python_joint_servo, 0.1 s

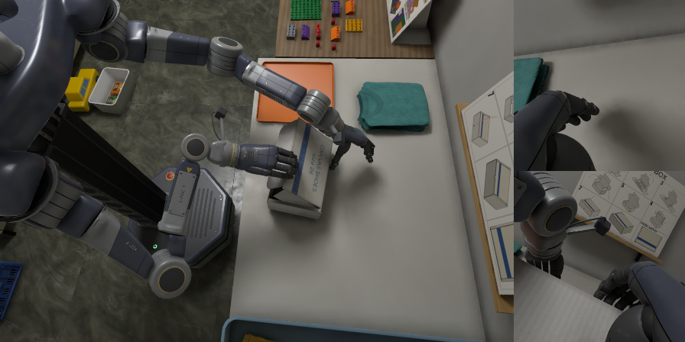R joints 24 47 -85 110 -16 -84 80, 527 -16 172, 53 13 -84, 85 -15 51, 53, tips 15 13 124, 21 81 126, 4 81 125, -13 82 122, -28 84 109. L joints 8 66 -64 43 41 -50 63, 729 41 71, 8 -42 -91, -95 -32 6, 96, tips 15 12 123, 21 -105 124, 4 -106 126, -12 -107 121, -27 -101 104. Torso joints 527. Base. Camera 547 -346 901, -11 38 -92, 99 9 -8
right.servo_j([0.426, 0.828, -1.476, 1.926, -0.272, -1.471, 1.401])
right.gripper.move(0.053)
right.move_thumb(0.015, 0.013, 0.124)
right.move_index(0.021, 0.081, 0.126)
right.move_middle(0.004, 0.081, 0.125)
right.move_ring(-0.013, 0.082, 0.122)
right.move_little(-0.028, 0.084, 0.109)
left.servo_j([0.147, 1.148, -1.120, 0.755, 0.709, -0.868, 1.095])
left.gripper.move(0.096)
left.move_thumb(0.015, 0.012, 0.123)
left.move_index(0.021, -0.105, 0.124)
left.move_middle(0.004, -0.106, 0.126)
left.move_ring(-0.012, -0.107, 0.121)
left.move_little(-0.027, -0.101, 0.104)
torso.move(0.527)
base.move(0.000, 0.000, 0.000)

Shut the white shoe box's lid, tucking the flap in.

right.servo_j([0.406, 0.832, -1.459, 1.857, -0.249, -1.457, 1.388])
right.move_ring(-0.013, 0.081, 0.122)
right.move_little(-0.028, 0.083, 0.109)
left.servo_j([0.145, 1.149, -1.119, 0.751, 0.710, -0.867, 1.093])
left.move_thumb(0.015, 0.013, 0.123)
left.move_middle(0.004, -0.106, 0.125)
left.move_little(-0.028, -0.104, 0.102)
